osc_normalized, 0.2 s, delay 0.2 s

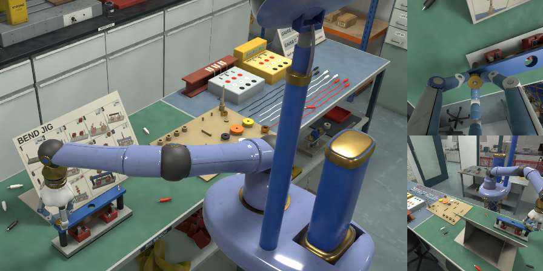R 444 480 122, 4 0 -100, -76 -65 -3, 25, tips 0 -20 146, 17 10 146, -18 11 146. Base. Camera -542 1064 1218, 51 -63 -58, -75 -66 5

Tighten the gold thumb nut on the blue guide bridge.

[0.003, -0.004, 0.002, 0.000, 0.000, 0.000, 0.57, 0.000, -0.011, 0.002, 0.014, 0.005, 0.002, -0.006, 0.010, 0.002, 0.000, 0.000, 0.000]
